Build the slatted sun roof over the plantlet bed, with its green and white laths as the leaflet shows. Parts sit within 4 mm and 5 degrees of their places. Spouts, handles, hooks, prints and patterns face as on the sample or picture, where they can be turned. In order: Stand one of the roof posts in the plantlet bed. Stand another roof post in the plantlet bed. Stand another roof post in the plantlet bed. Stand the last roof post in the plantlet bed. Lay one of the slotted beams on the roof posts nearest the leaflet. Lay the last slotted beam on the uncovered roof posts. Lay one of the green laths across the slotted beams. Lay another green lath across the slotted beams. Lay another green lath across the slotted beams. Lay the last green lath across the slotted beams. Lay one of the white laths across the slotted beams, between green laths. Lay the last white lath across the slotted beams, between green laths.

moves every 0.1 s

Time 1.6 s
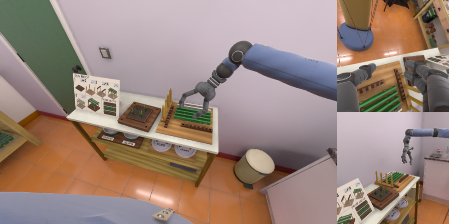C544 R528619380442580482425457549070t500447677i515539678m485539678e648551312

R522497493507486492500t500511500i500488500m500488500e496453500
R522496493507486492500t500512500i500488500m500488500
R521495493507485492500t500512500i500495500m500495500e494463500
R521497493507485492500t500512500i500495500m500495500e493456498
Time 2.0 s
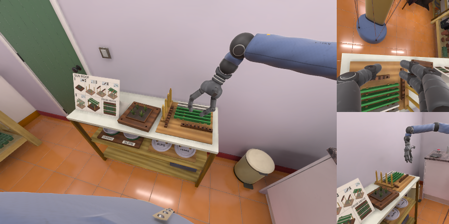C544 R538618377456588480411462526045t500461677i515528678m485528678e647533311

R521497493507485492500t500512500i500498500m500498500e494458496
R522496492507486492500t500501500e494467496
R522496492507485492500t500507498i500493498m500493498
R522497492507485492500t500505500i500499500m500499500e496472494
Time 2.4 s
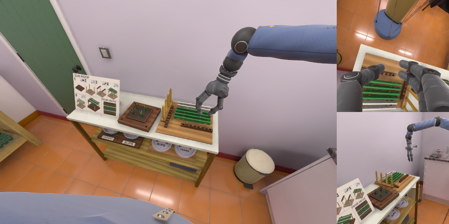C544 R549617374471594482405470501032t500469676i515523677m485523677e645517309

R521497493507486493500t500508498i500495499m500495499e494464491
R521496493507486493500t500515496i500491497m500491497e494464490
R522496492508485492500t500502500i500500499m500500499e496471490
R521497491508485492500t500497502i500505501m500505501
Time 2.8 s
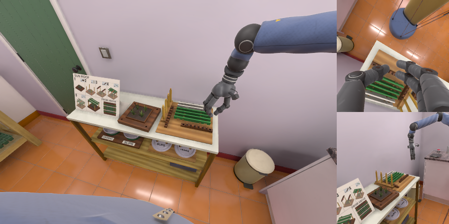C544 R560617371484598488404482477018t500479674i515519676m485519676e644502304

R522497492507485492500
R522496493507486492500
R521497492507486493500
R518497493506488494500
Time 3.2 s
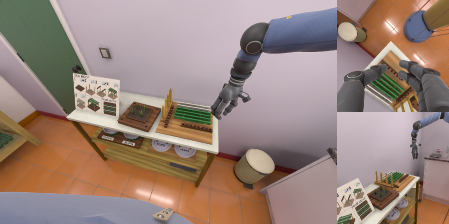C544 R570616368496600496411495456029t500473677i515525678m485525678e645495299

R513497495505491495500
R506498497503494497500
hold
hold
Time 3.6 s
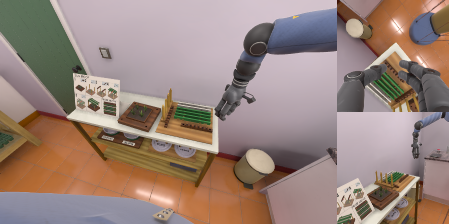C544 R573615368500600500414500449029t500473677i515525678m485525678e646493296

hold
hold
hold
R498498498
hold
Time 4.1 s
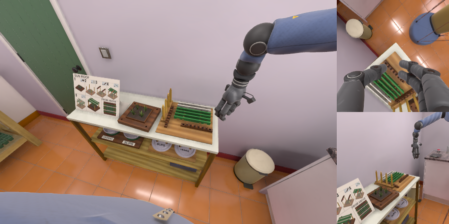C544 R573615367500600500414500449029t500473677i515525678m485525678e646493296

R498498499
hold
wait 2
B502507505
B505519513
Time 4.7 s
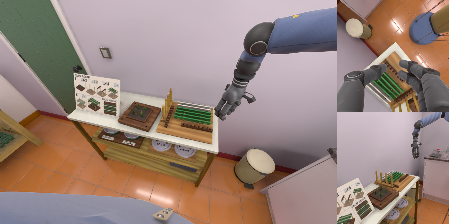C544 R573615368500600500414500449030t500473677i515525678m485525678e645493297

B509531520
B512542527
B514551533
B515556537
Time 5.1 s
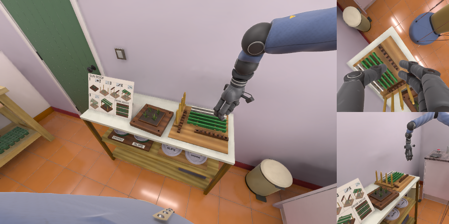C544 R572615368500600500414500449030t500473677i515525678m485525678e641493302

B515560539
B515558538
B514553535
B512544530
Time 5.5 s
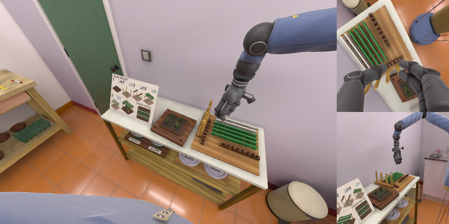C544 R573615367500600500414500449030t500473677i515525678m485525678e647493295

B509534523
B506522515
B503510507
hold
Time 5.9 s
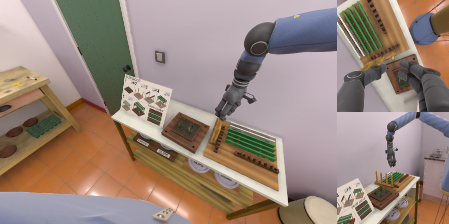C544 R574615366500600500414500449030t500473677i515525678m485525678e648493294

hold
hold
hold
hold
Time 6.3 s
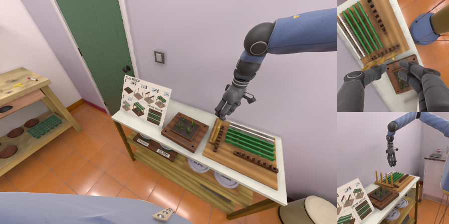C544 R573615367500600500414500449030t500473677i515525678m485525678e646493296

hold
hold
hold
R499506500
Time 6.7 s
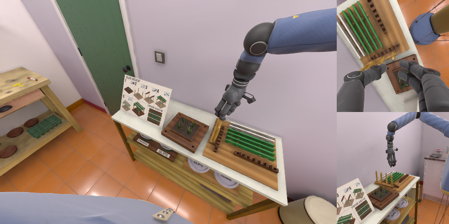C544 R573615367500600500414500449030t500473677i515525678m485525678e646493296

R499516501
R499526502
R499532502
R499528501e501518509
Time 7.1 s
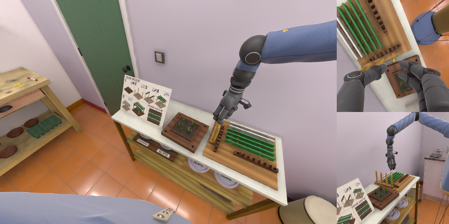C544 R573626368500600500414500449030t500473677i515525678m485525678e647500300

R499519500
R498508499
R498502499
hold
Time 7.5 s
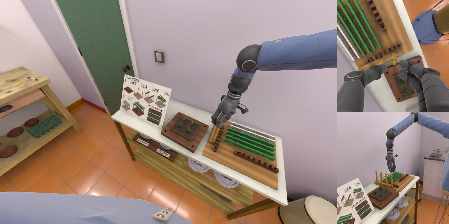C544 R573631368500600500414500449030t500473677i515525678m485525678e647503301

hold
hold
hold
R498499500
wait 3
R499506500
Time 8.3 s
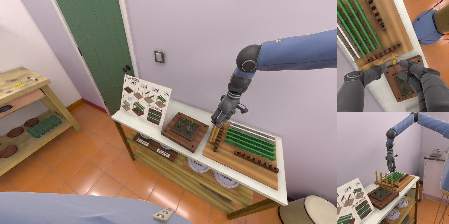C544 R573632369500600500414500449030t500473677i515525678m485525678e647503301

R499515499
R499520499
R499522499
R499525499e500516507
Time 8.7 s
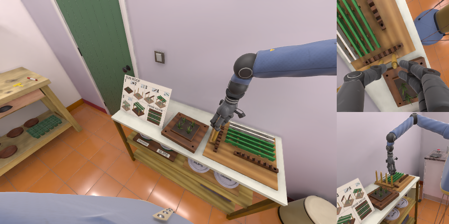C544 R573640368500600500414500449030t500473677i515525678m485525678e647509304

R499526499t500504500i500497500m500497500
R499524499t500505500i500496500m500496500
R498519499t500505500
R498510499t500505500i500496500m500496500
